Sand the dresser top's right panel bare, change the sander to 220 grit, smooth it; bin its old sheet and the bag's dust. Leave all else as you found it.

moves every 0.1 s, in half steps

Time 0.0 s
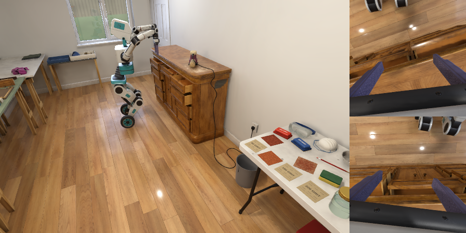C532 R437657886500600500476500597128e387607832 L425657983500600500476500597128e356604999

hold
R500496500 L500496500
R500488500e500488500 L500488500e500488500
R500476500e500474500 L500476500e500474500
R500464500e500464500 L500464500e500464500
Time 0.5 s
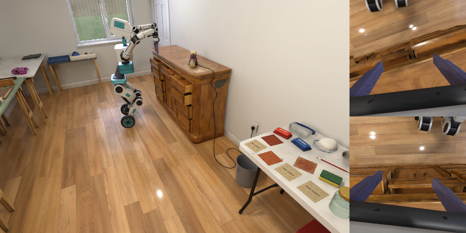C532 R437653886500600500476500597128e387604833 L425653983500600500476500597128e356601999

R500456500e499460502 L500456500e501460498
R500450500e499458504 L500450500e501458496
R500454500e499460502 L500454500e501460498
R500460500e500460500 L500460500e500462500
R500462500e500462500 L500462500e500462500
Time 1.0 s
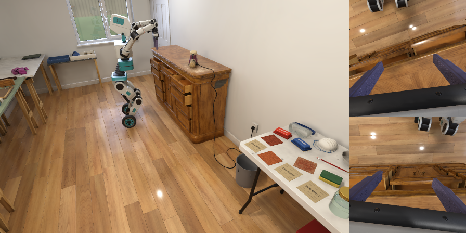C532 R437640886500600500476500597128e387593833 L425640983500600500476500597128e357590999

R500462500e500462500 L500464500e499462502
R500462500e500462500 L500462500e500460500
R500464500e501462498 L500462500e499460502
R500464500e501460498 L500462500e499460502
R500458500e500458500 L500460500e500460500
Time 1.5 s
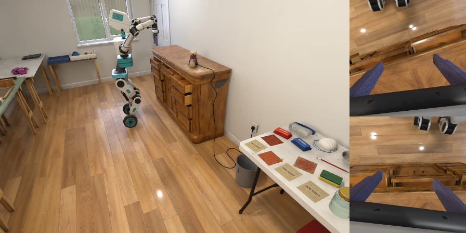C532 R437630886500600500476500597128e387582833 L425629983500600500476500597128e356579999

R500458500e500460500 L500460500e500460500
R500460500e500460500 L500460500e500460500
R500460500e500460500 L500460500e500460500
R500462500e500460500 L500460500e500460500
R500464500e501460498 L500462500e500460500
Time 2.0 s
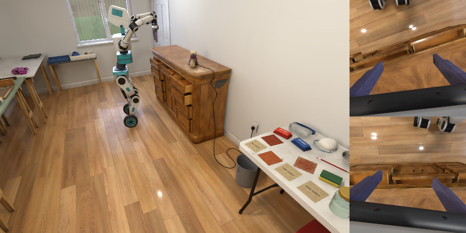C532 R437619886500600500476500597128e387571833 L425618983500600500476500597128e357568999

R500470500e501462496 L500470500e499460504
R500480500e501470496 L500482500e499470504
R500492500 L500492500
hold
hold
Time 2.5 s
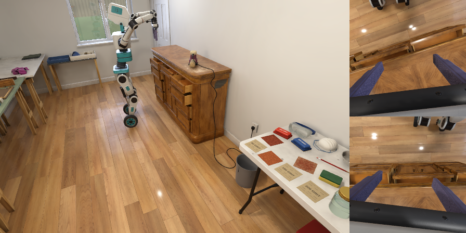C532 R437615886500600500476500597128e387565832 L425615983500600500476500597128e356562999

L500498500
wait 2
B500500496
B500500488
B500500479
L501500498 B500500470
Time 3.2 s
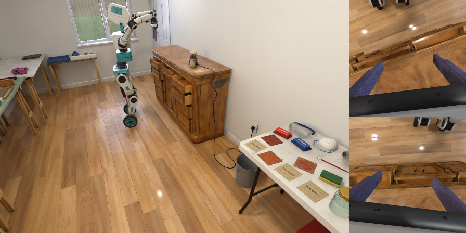C532 R436615881500600500480500598128e384565830 L427615979500600500480500598128e359562999

B500500463
R499500498 L501500498 B500500455
B500500448
B500500442
L501500498 B500500437
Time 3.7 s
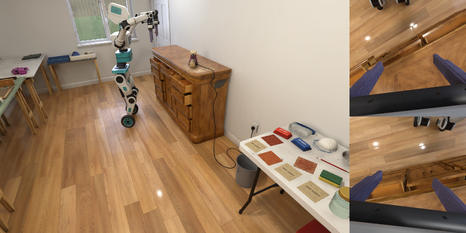C532 R426615860500600500498500600128e366565819 L436615958500600500498500600128e375562999

B500500432
B500500427
R499498498 B500500424
L501498498 B500500421
B500500420
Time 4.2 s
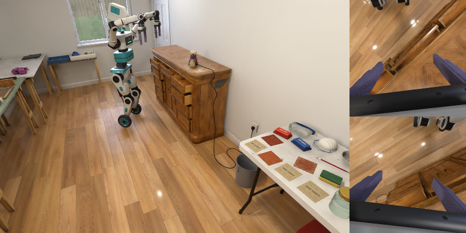C532 R405615830500600500526500597128e335565808 L442614922500600500526500597128e395562979

R500500500 B500500420
B500500420
B500500421
B500500424
B500500427
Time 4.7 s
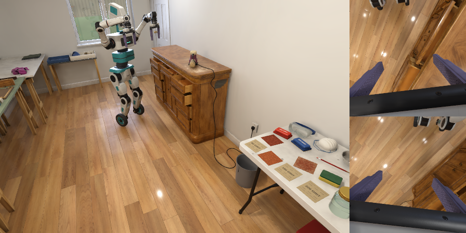C532 R373615807500600500554500584128e300565807 L436614883500600500554500584128e409562951

L499500502 B500500431
B500500435
B500500441
R502500501 B500500448
B500500455
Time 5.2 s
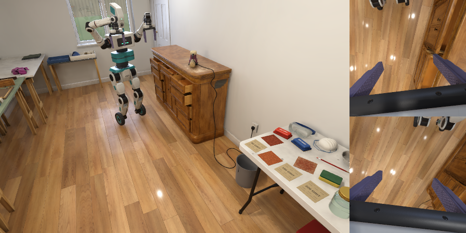C532 R345615797500600500573500569128e274565814 L424614855500600500573500569128e414562928

L502500501 B500500462
L501500502 B500500469
B500500477
R502500501 L502500501 B500500486
R504500501 L502500501
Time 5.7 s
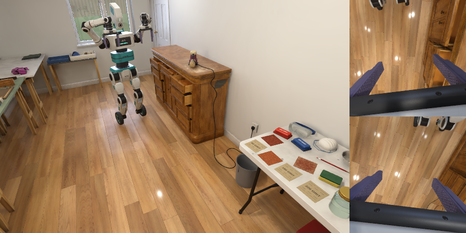C532 R331615794500600500580500560128e263565819 L416614844500600500580500560128e414562918

B505500500
B514500501
B524500500
B534500500
B543500500
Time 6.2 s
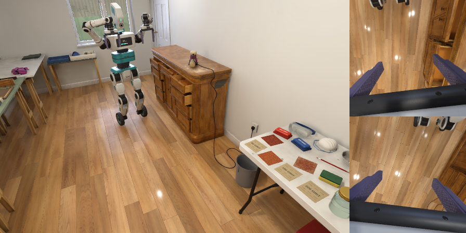C532 R338615787500600500580500561128e269565811 L422614837501600500580500560128e420562910

B550500500
B555500500
B560500500
R500500500 B564500500
B566500500
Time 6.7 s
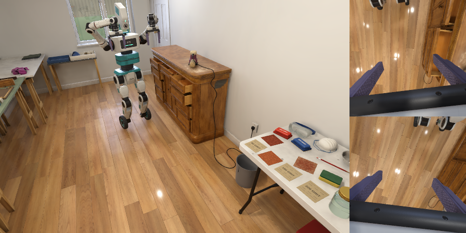C532 R357615761500600500580500561128e288565786 L441614811500600500580500561128e439562885

B566500501
B565500501
B563500500
B559500500
B554500500
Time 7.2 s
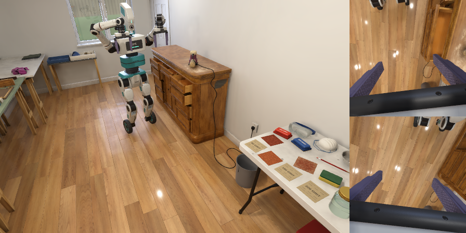C532 R379615733500600500580500561128e310565758 L463615783500600500580500561128e461562857

B547500500
B539500500
B530500500
B521500500
B512500500
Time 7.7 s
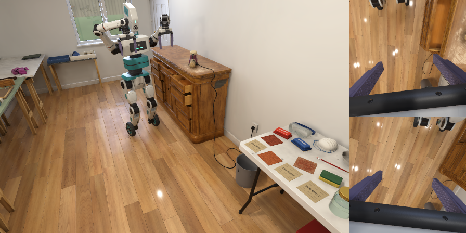C532 R391615717500600500580500561128e322565742 L476615767500600500580500561128e473562841

B504500502
B501500507
B503500514
B506500522
L504502499 B509500530
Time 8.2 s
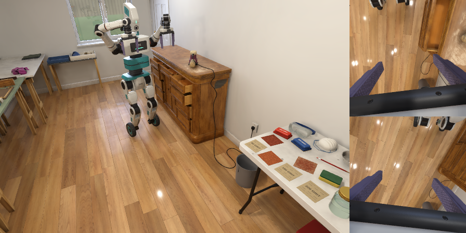C532 R397615716500600500577500564128e328565738 L480614770500600500577500564128e474562843

B511500537
R502500501 B512501543
B513501550
R504500501 L501500502 B515501556
B517501562
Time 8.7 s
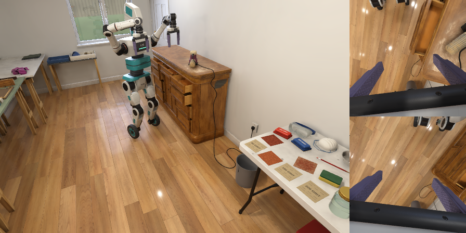C532 R424615717500600500564500576128e352565726 L496614785500600500564500576128e478562856

B518501567
B519501571
B519501574
B520501577
B521502579
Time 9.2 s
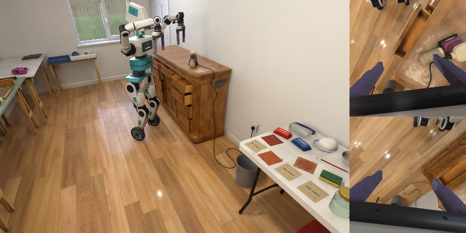C532 R464615728500600500541500591128e392565717 L514614813500600500541500591128e477562877

B522502580
L501500502 B522502581
B521501581
B521501580
B521502579
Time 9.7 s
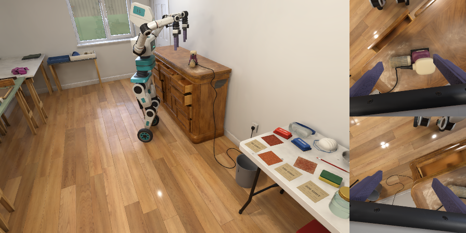C532 R504615754500600500511500599128e439565721 L525614850500600500511500599128e470562899

B520502577
B519501573
L498500499 B518501569
B517501565
B516501560
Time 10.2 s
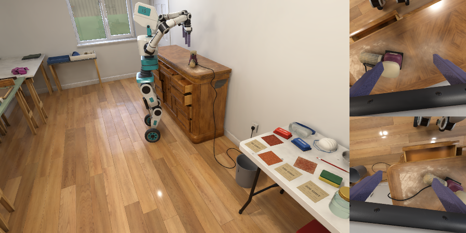C532 R531615785500600500483500599128e477565736 L525614884500600500483500599128e458562916

B514501554
B513501547
B511500541
R499500498 L501500498 B509500534
B507500527
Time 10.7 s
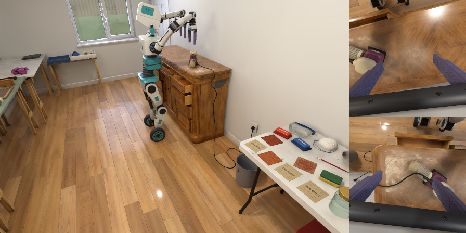C532 R543615809500600500466500594128e499565751 L520615905500600500466500594128e449562924

L501500498 B505500520
B503500512
R501500498 L501500498
hold
hold
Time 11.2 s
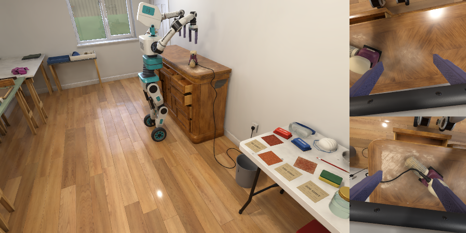C532 R545615814500600500462500593128e503565754 L518615909500600500462500593128e446562926

hold
hold
R501514513503526505500 L510514501484482506500
R502530525506552508500 L518528501466464510500
R505536535508560510500e519516505 L523536506460458512500
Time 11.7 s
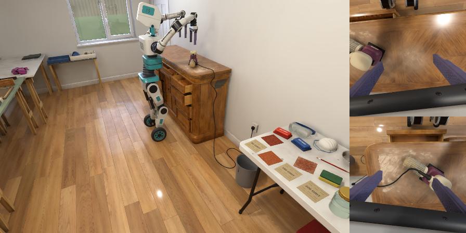C532 R545618817497600503481497598128e504565755 L520618908497599488450509586128e450566928

R502534533508558510500 L523534506462456513500
R503534530508558508500e516518500 L524530502462456513500
R503534530508560508500e517520498 L525528500462458513500
R504534532508560510500e513516497 L526530503462458511500
R503532534508560510500e516520496 L528530505462458511500
